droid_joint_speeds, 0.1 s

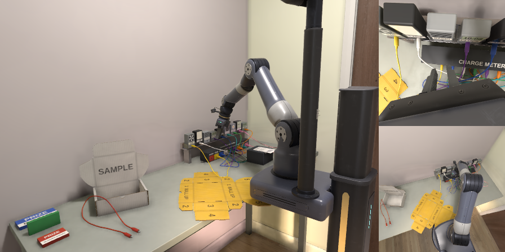R joints 25 49 68 17 51 -55, 615 -203 148, 29 11 -95, 36 -93 0, 25. Torso joints 530. Base. Camera -400 1043 549, 70 -69 -20, -71 -70 -4

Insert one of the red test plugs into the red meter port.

[-0.31, -0.24, 0.43, 0.00, -0.05, -0.49, 0.77, 0.000, 0.000, 0.000, 0.00]
